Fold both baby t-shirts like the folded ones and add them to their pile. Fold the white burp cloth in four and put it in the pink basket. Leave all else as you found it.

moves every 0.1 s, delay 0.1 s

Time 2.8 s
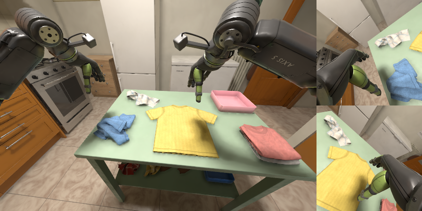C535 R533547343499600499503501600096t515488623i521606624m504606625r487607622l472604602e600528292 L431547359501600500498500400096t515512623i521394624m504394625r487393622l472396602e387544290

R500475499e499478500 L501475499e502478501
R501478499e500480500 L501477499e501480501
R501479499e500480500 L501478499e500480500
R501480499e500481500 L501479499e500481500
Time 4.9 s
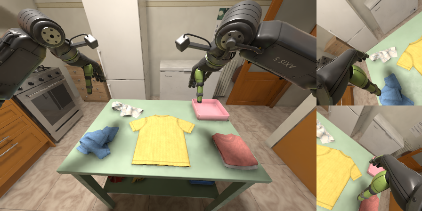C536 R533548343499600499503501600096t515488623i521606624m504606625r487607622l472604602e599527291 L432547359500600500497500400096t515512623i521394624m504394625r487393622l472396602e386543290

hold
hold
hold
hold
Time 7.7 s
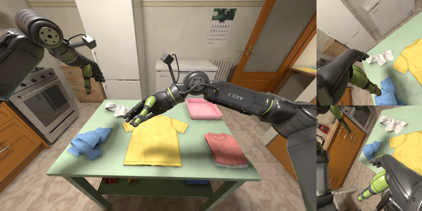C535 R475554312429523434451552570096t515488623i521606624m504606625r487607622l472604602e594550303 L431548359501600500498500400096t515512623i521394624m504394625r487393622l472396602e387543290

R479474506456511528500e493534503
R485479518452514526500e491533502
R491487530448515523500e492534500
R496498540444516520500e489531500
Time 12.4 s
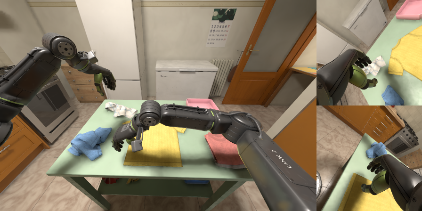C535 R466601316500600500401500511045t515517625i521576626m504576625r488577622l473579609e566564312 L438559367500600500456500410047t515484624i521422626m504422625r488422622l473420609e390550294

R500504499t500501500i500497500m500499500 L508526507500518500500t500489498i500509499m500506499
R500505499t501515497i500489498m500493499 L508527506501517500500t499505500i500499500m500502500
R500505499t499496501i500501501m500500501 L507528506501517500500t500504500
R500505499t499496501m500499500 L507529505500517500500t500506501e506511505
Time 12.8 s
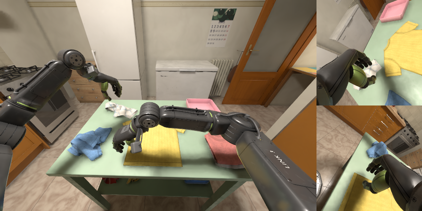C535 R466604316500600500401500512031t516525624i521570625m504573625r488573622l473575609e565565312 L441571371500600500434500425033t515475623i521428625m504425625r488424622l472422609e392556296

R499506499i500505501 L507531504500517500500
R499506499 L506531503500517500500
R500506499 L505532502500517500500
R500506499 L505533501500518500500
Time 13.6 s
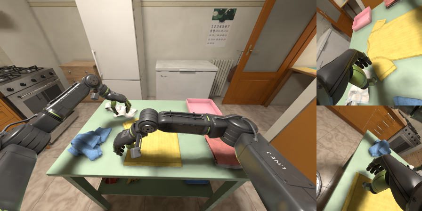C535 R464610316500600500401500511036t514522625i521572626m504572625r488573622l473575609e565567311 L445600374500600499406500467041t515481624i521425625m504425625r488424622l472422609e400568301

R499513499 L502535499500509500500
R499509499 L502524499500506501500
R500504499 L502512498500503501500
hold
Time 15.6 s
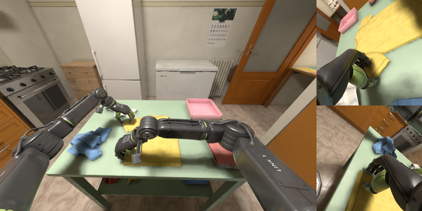C535 R464618316500600500401500511036t514522625i521572626m504572625r488573622l473575609e564572310 L447618374500600500402500482041t515481624i521425625m504425625r488424622l472422609e405576302

hold
hold
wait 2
L501499499
R501500500 L501500499
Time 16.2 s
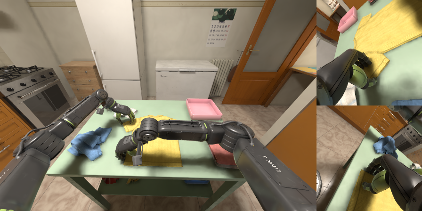C535 R464620316500600500401500511036t514522625i521572626m504572625r488573622l473575609e565573310 L447619374500600500402500482041t515481624i521425625m504425625r488424622l472422609e405576302

R501502500 L501501499
R501502499 L501501499
R500502499 L501501499
R500502499 L501502499
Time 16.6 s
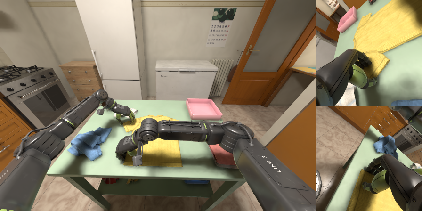C535 R464620316500600500401500511036t514522625i521572626m504572625r488573622l473575609e565574310 L447620375500600500402500482041t515481624i521425625m504425625r488424622l472422609e405577302

R501502499 L501502499
R501502499 L501501499
R501502499 L501501499
R501502499 L501502499
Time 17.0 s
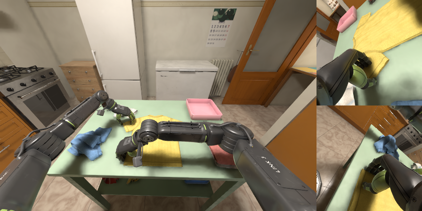C535 R464622316500600500401500511036t514522625i521572626m504572625r488573622l473575609e565574310 L447621375500600500402500482041t515481624i521425625m504425625r488424622l472422609e405577302

R501502499
R501502499t501499500 L500502499500500500500m500499501
R501503499
hold
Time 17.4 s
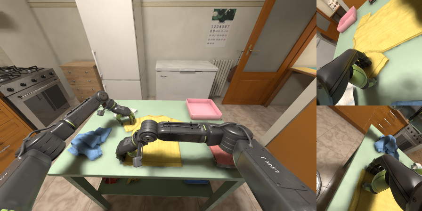C535 R464622316500600500401500511036t514522624i521572626m504572625r488573622l473575609e564575310 L447622375501600501402501483041t515482624i521425625m504425625r488424622l472422609e405578302

R501502499
L501503499i500499501
Rt502500500
hold
L500503498m499498501
hold
Li500498500m500497501
Rt501504500i500495500m500495500r500495500l500496500 Lt500495500i500506500m500504500r500505500l500504500
Lm500505500
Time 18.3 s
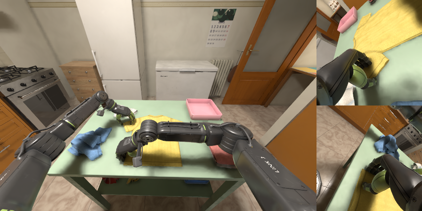C535 R464622316501600500401501511036t514521624i521572626m504572625r488573622l473575609e564575310 L447622375501600501402501482041t515482624i521426626m504425625r488424622l472422609e405578302

Ri500494500r500495500l500496500 Lm500505500r500505500l500504500
Rt501504500i500494500m500495500r500494500l500495500 L499503499t500496500i500507499m500505500r500505500l500504500
Rt500504500i500494500m500495500l500495500 Lt500496500i500507500m500505500r500505500l500505500
Rt500504500i500494500m500495500r500494500l500495500 Lm500505500r500505500
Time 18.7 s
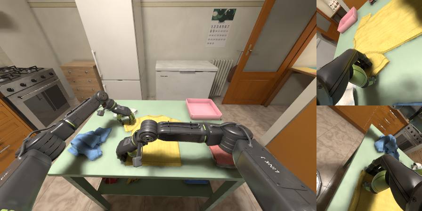C535 R464622316501600500401501511027t515523624i521565626m504565625r488565622l472569609e564575310 L448622375501600501402501482029t515476624i521432626m504431625r488431622l472428609e405578302

Rt500499500i500494500m500495500r500494500l500495500 Lt500496500i500505500m500505500r500505500l500505500
Ri500494500m500495500r500494500l500494500 L499503498t500496500i500507499m500505500r500505500l500505500
Ri500494500m500495500r500494500l500494500 Lt500496500i500507499m500505500r500505500l500506500
Rt501499500i500494500m500495500r500494500l500494500 Lt500496500i500506500m500505500r500505500l500506500
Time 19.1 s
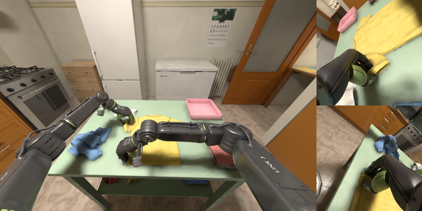C535 R464622316501600500401501511020t514524624i521557626m504559625r488558622l472562610e564575310 L448621375501600501402501483019t515472624i521438625m504438625r488437622l472434610e405578302

Ri500494499m500495500r500494500l500494500 Lt500496500i500505500m500505500r500505500l500506500
Ri500493499m500495500r500494500l500494500 Lt500495500i500505500m500505500r500505500l500506500
Ri500494499m500495500r500494499l500494500 Lt499495500i500506500m500505500r500506500l500506500
Rm500495500r500495499l500494500 Lt499495500i500506500m500505500r500506500l501506500
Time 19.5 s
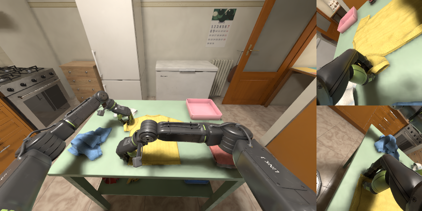C535 R464622316500600500401500511014t514524624i521550626m504553625r487551622l472555610e564575310 L448621375501600501402501483008t516467625i521444626m504444625r488443622l472442610e405578302

Ri500497499m500495500l501495500 Lt500495500i500506500m500505500r500506500l501506500
R501502499t501511499i499496499m500498499r500498500 Lt500494500i500507499m500505500r500506500l500506500
Rt503527493i498488495m500494497 Lt500494500i500506498m500505500r500505500l500505499
Rt505541484i497481490m501490494 Lt500492500m500505500
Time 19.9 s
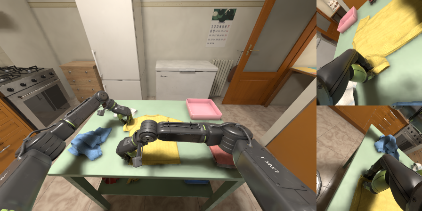C535 R464622316500600500401500511005t514527624i521545624m504548625r487547621l473549610e564575310 L448621375501600501402501482000t515464625i521449626m504449626r488451622l472449610e405578302

R501502499t506540481i497481489m501489494 Lt501487496i499508498m500503499
Rt506538481m501490495 Lt503471487i498516493m501507496
Rt506538481m501490495 L499503499t506457476i497525488m502512493
R501502499 Lt507455474i497525487m502513493
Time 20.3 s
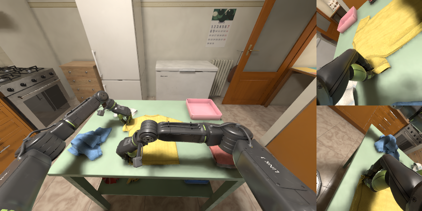C535 R464622316500600500401500511000t514534623i521546624m505546624r487547621l473549610e564575310 L448621375500600501402501483000t514463626i521450625m504451625r488453622l472451609e405578302

Rt506538481
Lt507455474m503510494
hold
hold
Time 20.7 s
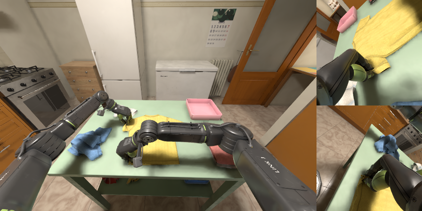C535 R464622316500600500401500511000t515534623i522547624m505546625r487547621l473549610e564575310 L447622375500600501402500482000t514462625i521450626m503452625r488453622l472451609e405578302

hold
hold
hold
hold
L500503498
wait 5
R501501499500500502500 L500497499499500501500
R502499499500499504500 L502492499499500502500
R503497499500499506500 L505484499499500504500
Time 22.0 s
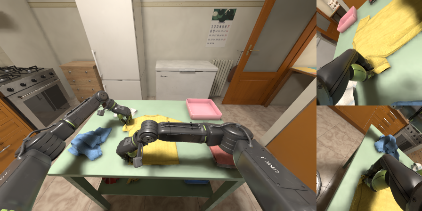C535 R464622316499600500401499511000t515534623i522547625m505546625r487547621l473549610e565575310 L447621375500600500402500482000t515461625i522450626m504452625r488453622l472451609e405577302

R504494499501500508500 L509477499499500505500
R506492499501500508500 L513476499500500505500
R507492498501499508500 L516478499500500504500
R507493499501499508500 L518481499499501504500
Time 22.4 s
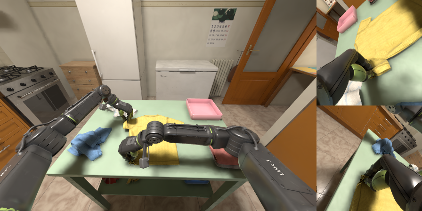C535 R465621316490599501401490511000t515535623i522547625m505546625r487547622l473549610e570578308 L451614375494600499402494482000t515461625i522450626m504451625r488453622l472451609e407573304

R507493499501499507500 L519483500499501504500
R508494499500500507500 L521486500499500504500
R508495499500500507500 L523488499499500504500
R508496499501499507500 L524490499500500504500
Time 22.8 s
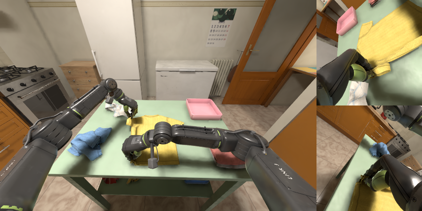C535 R468618316479598502403479509000t515535623i522547625m505546625r487547621l473549610e577580305 L458607375488599498402488483000t515461625i522450626m504451625r488453622l472451609e412569308

R508496499501499507500 L524492499500500504500
R508496499500500507500 L525494499499500504500
R508497499500500506500 L525496499499501504500
R508498499501499506500 L525499500500501504500
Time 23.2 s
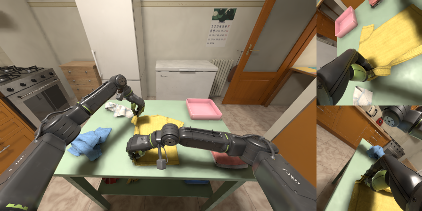C535 R470616316469595502405469509000t515535623i522547625m505546625r487547621l473549610e583583302 L468604375482598497403482484000t515461625i522450626m504451625r488453622l472451609e420566311

R509499500501499507500 L525501500500500504500e521493506
R508500499500499507500 L525503499500500504500
R508500499500499507500 L524505499500500504500
R507501498501499507500 L523508499499500504500
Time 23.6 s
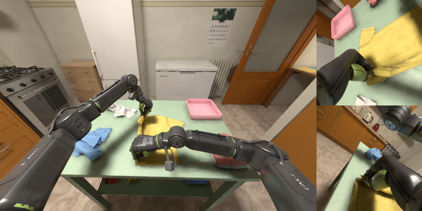C535 R473616316459591502409459507000t515535623i522547625m505546625r487547621l473549610e589586298 L478605375476597496404476484000t515461625i522450626m504451625r488453622l472451609e428564314

R507501498501500508500 L521510499499500504500
R506503499500500508500 L519514499500501504500
R505504499501499508500 L517517499500501504500
R504505500501499508500 L513519499499500505500
